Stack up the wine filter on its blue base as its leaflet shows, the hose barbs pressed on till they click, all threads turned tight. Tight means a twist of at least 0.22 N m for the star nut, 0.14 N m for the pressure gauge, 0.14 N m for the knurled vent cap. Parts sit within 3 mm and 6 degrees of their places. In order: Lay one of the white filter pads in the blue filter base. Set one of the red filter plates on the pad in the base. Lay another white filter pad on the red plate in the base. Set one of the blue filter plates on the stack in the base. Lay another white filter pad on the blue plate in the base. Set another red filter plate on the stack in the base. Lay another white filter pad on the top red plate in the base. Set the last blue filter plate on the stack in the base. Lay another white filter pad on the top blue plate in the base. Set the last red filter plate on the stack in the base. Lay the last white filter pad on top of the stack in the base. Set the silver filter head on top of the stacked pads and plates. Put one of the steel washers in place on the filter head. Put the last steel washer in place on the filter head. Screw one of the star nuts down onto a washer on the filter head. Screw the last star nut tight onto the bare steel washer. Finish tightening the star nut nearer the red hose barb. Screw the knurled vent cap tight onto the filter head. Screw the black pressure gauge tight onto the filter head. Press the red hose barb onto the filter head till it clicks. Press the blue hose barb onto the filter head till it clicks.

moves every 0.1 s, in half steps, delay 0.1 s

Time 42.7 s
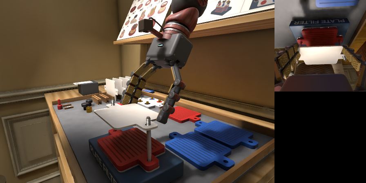C513 R504531337456586473553500415119e482384331

R498496496
hold
hold
R498492496
R498488496
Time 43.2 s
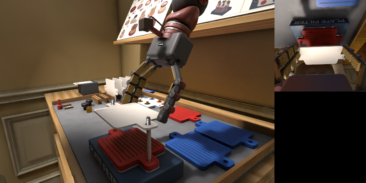C513 R504531337456586473553500415119e482383331

hold
hold
hold
hold
hold
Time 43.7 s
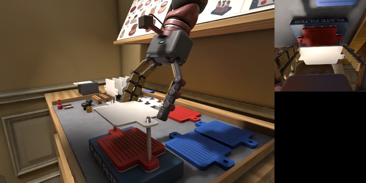C513 R504530337456586473553500415119e482383331

R499496499501500499500
R499494499504500496500
R500496500505500494500
R499500499
R499504499
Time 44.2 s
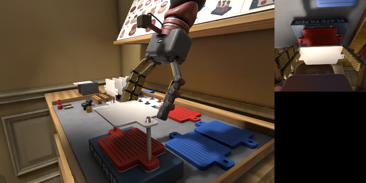C513 R504530337458587474553500415119e481381330

R500506497
R500506497
R498504496
R497502497
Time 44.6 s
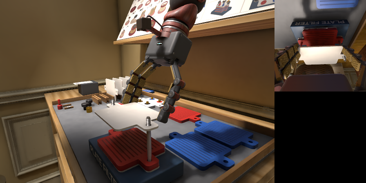C513 R504531337458587475553501415119e481382330

hold
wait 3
R500498497
hold
R500498497
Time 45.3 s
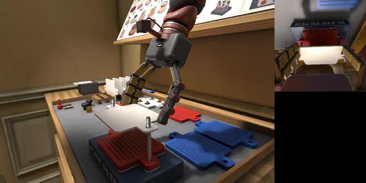C513 R504532337459587475553500415119e481383330

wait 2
R499516499
R499534499501500499500
R498544496502500494500
R500538497506500490500
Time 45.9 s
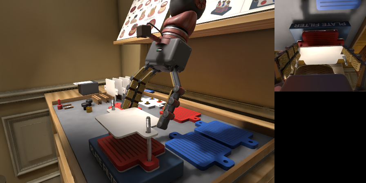C513 R504537337459588475553500415119e483387331

R497526497509500487500
R497512497510500485500
R498508496509500487500
R500510497505500491500
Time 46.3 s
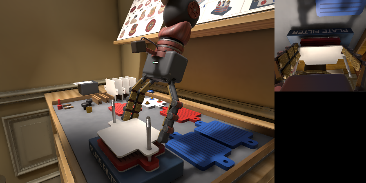C513 R504542337466592479553500415119e482386330

R500506497503500497500
hold
hold
hold
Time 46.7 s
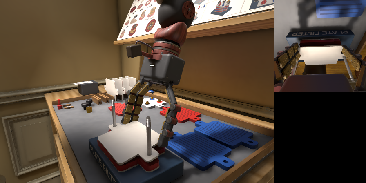C513 R504544337470593481553500415119e482386330

hold
hold
R499498499500500500513
hold
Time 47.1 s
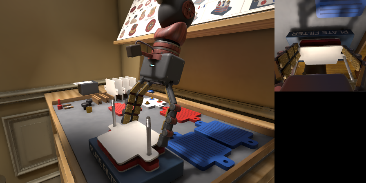C513 R504544337469593481553500415119e481386330

hold
hold
hold
hold
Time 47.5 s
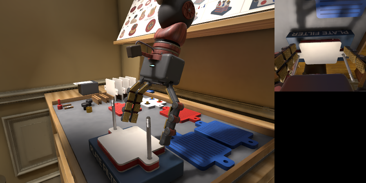C513 R504544337469593481553500415132e481386330

hold
hold
R504476501
R516460503503500497500
R546470503509500487500
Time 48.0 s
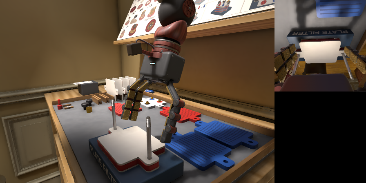C513 R505542338470593481553500415132e481385330

R568502496517500475500
R585522495521500468500
R588526495522500466500
R573522496518500471500
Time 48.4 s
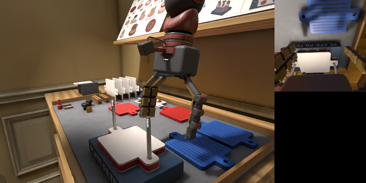C513 R519542337486599492553500415132e481382325

R552514495514500478500
R525506498508500485500
hold
hold
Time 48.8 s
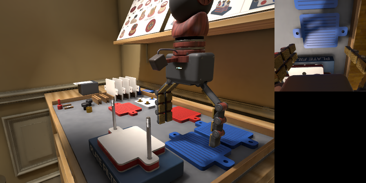C513 R529545337500600500553500415132e483383320

hold
hold
hold
R498520496
R500542494
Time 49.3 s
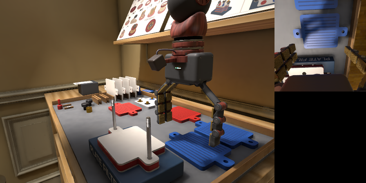C513 R528546337500600500553500415132e483384321

R497548495
R501536499
R497530497
R497526497
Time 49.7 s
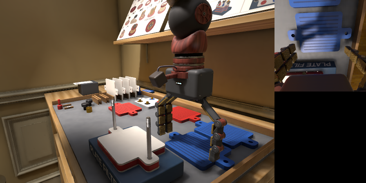C513 R529555336500600500553500415132e486392322

R497514497
hold
hold
R499496499500500500478
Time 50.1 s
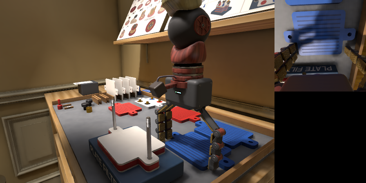C513 R528558336500600500553500415132e486393322

hold
hold
hold
hold
hold
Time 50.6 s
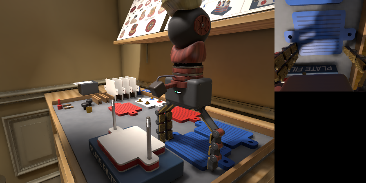C513 R528558336500600500553500415122e486393322

hold
hold
hold
hold
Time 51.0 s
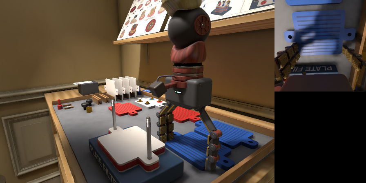C513 R528558336500600500553500415119e486393322

hold
R500498497
hold
hold
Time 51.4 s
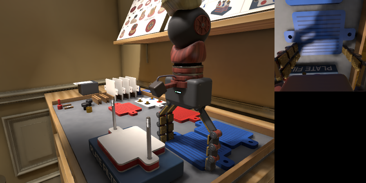C513 R528558336500600500553500415119e486393322

R499478499
R497456497
R490424496
R474404490
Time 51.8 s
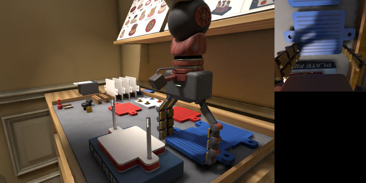C513 R528551336500600500553500415119e484387321

R458396484
R443400479
R429412475
R420422472
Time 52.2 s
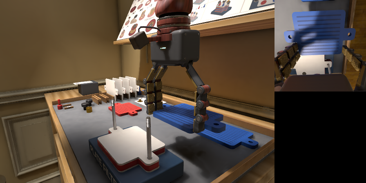C513 R517531333501600500553500415119e472367317

R410434469
R406442467
R400454465
R396464464
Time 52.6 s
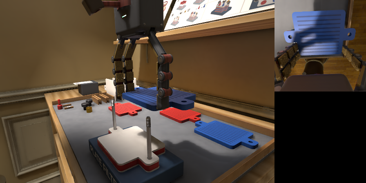C513 R501520328501600500553500415119e462357314

R396482464
R406500467
R433522476
R465530488
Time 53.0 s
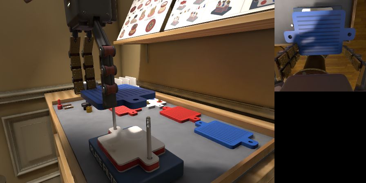C513 R480518321501600500553500415119e452349311

R488522495501500501500
hold
R498498496
hold
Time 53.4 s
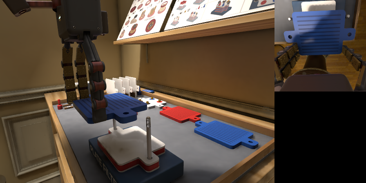C513 R478522321500600500553500415119e454352311

hold
hold
R513498506
R526500515
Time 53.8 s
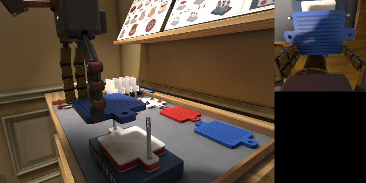C513 R479523321500600500553500415119e454353311

R534500522
R534502522
R529500518
R522498511
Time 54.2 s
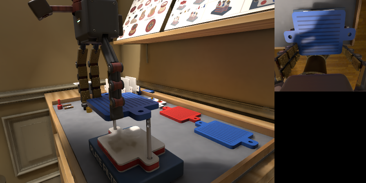C513 R485523325500600500553500415119e456354314

R509498505
hold
hold
hold
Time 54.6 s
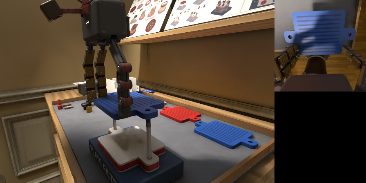C513 R487524327500600500553500415119e457355314

R500498497
R500502497500498500500
R500506497
R498506496
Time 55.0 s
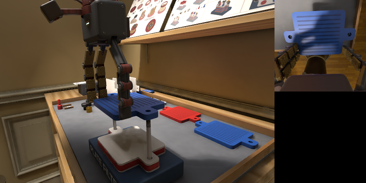C513 R487525327500600500553500415119e458356315

R498506496
R497506497
R497508497
R499506499
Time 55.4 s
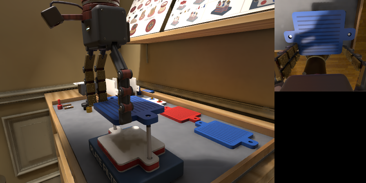C513 R487526327500600500553500415119e459357315

R500506497
R500506497
R500506497
R500506497
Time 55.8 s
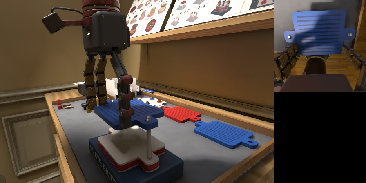C513 R487529327500600500553500415119e460359316

R499504499
hold
hold
R498498496
hold
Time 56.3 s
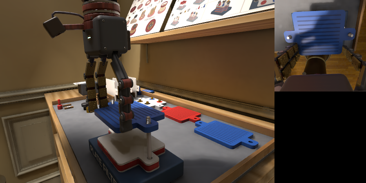C513 R487530327500600500553500415119e461360316

R500510497
R499530499
R497548497
R499554499
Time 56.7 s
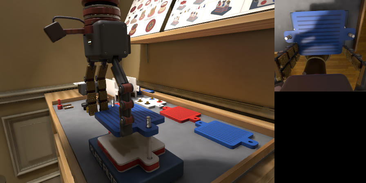C513 R487533327499600500553500415119e463363317

R500546497
R500534497
R497520497
hold
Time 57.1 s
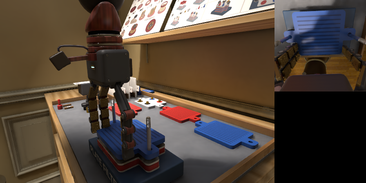C513 R487544327499600500553500415119e469373319

hold
R500496497
hold
R498498496500500500513
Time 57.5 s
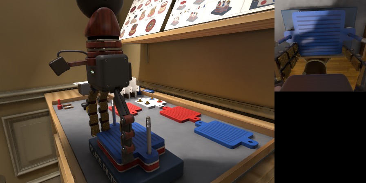C513 R487545327500600500553500415119e469373319

hold
hold
hold
R499496499
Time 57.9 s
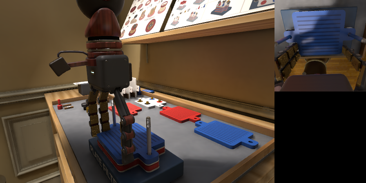C513 R487545327500600500553500415119e469373319

hold
hold
hold
hold
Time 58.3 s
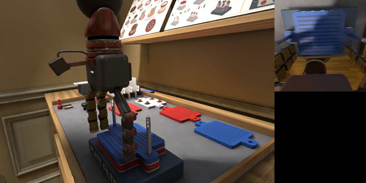C513 R487545327500600500553500415132e469373319

hold
R494472495
R487446494499500499500
R486420507497500495500
R484410524494500492500
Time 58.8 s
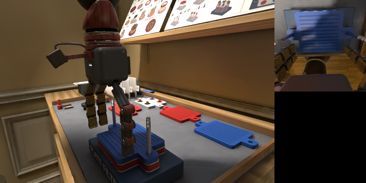C513 R486540326500600500553500415132e466368318

R486404549494500489500
R483410568494500489500
R480424583494500489500
R479436593496498489500
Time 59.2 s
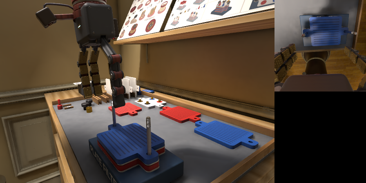C513 R483521335508600496553492415132e446355320

R478448601498498490500
R475454604501498490500
R472464607502498489500
R473468609504498490500
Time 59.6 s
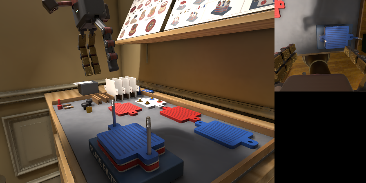C513 R479510356516598493553485416132e432350325

R471474611506498490500
R473478612506498490500
R471484611508498488500
R471486614509496487500
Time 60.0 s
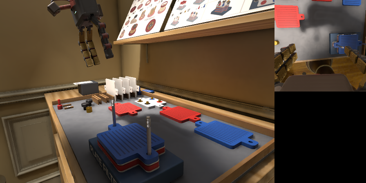C513 R474505379525597495552482416132e424352332

R471490611512496487500
R473494612512496487500
R473498612513496485500
R473504612516496485500
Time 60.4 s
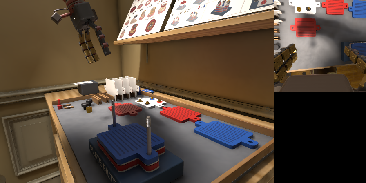C513 R469503403535594501552482416132e418357341

R473508612517496483500
R473514612519494482500
R471520611520494480500
R474526608524494479500
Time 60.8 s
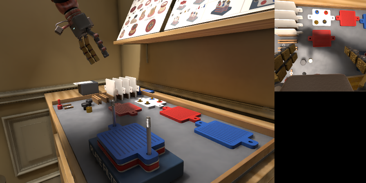C513 R463506430547587512552484416132e412370353

R474534605527494476500
R476542599530494476500
R480552586531494474500
R485562572532494473500
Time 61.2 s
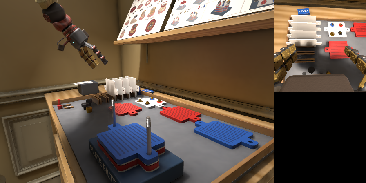C513 R459512450559577525551489415132e407384359

R489570552532496473500
R491568537531496474500
R494554522524496479500
R496536510518496486500
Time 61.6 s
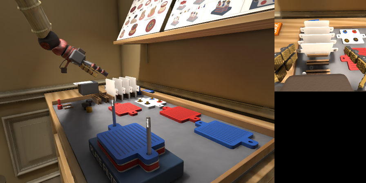C513 R457526463571558540551497414132e402409362

R499516501
hold
hold
hold
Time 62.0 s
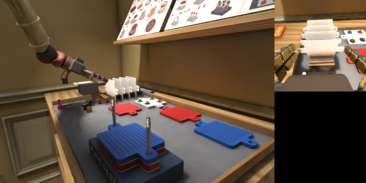C513 R456531465574550545552500415132e400418363

hold
hold
R516504506501500499500
R532512515
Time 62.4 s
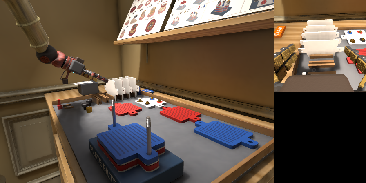C513 R456531465574550545553500415132e401418363

R535516518
R526512515
R520510510
R517508507
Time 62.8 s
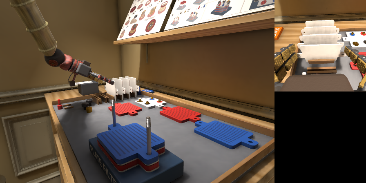C513 R464536469574550545552500415132e404424366

R510502504
hold
hold
R498496496500500500483
hold
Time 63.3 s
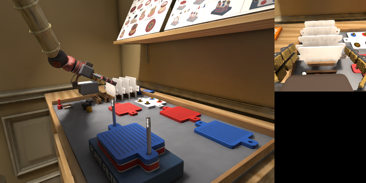C513 R465536470574550546552500415132e405425366

hold
hold
hold
hold
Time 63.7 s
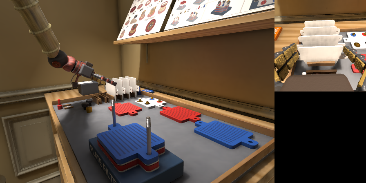C513 R465536470574550545552500415123e405425366

hold
hold
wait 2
R500484497
R500472497
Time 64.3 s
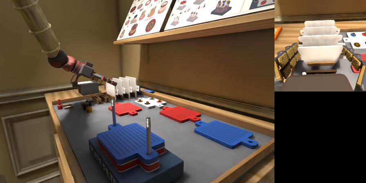C513 R465536470574550545552500415119e405425366

R499458499
R501456493499500501500
R508466470489502512500
R519480445476502524500
